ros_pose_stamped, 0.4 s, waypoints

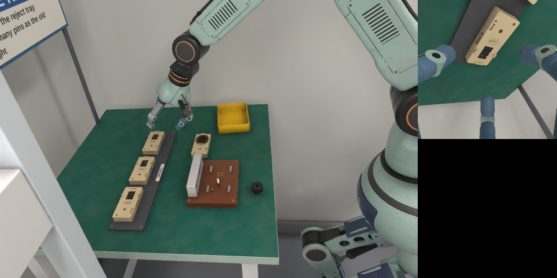R 581 -119 897, 47 -9 -88, 88 3 46, 74, tips 0 -45 146, 38 23 147, -38 22 146. Base. Camera 309 647 1376, 15 -80 -58, -99 -11 -10
pose: {position: {x: 0.5815, y: -0.1186, z: 0.8965}, orientation: {x: 0.683, y: 0.688, z: 0.135, w: 0.204}}
gripper: {position: 0.0736}
thumb: {thumb_x: 0.0000, thumb_y: -0.0451, thumb_z: 0.1462}
index: {index_x: 0.0384, index_y: 0.0230, index_z: 0.1466}
middle: {middle_x: -0.0384, middle_y: 0.0225, middle_z: 0.1460}
base: {forward: 0.0000, left: 0.0000, turn_left: 0.000}

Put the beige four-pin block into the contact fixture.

pose: {position: {x: 0.6328, y: -0.1212, z: 0.8790}, orientation: {x: 0.701, y: 0.710, z: 0.044, w: 0.058}}
gripper: {position: 0.0734}
thumb: {thumb_x: 0.0000, thumb_y: -0.0456, thumb_z: 0.1465}
index: {index_x: 0.0394, index_y: 0.0221, index_z: 0.1465}
middle: {middle_x: -0.0388, middle_y: 0.0228, middle_z: 0.1459}
